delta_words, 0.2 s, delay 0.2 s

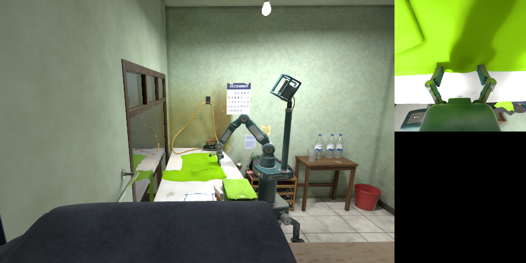R 216 780 1962, 0 100 0, -9 0 100, 61. Base. Camera 789, 0 22 98, 100 1 0

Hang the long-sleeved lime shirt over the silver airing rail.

R right 0 tipaway 0 close 18 B500500500
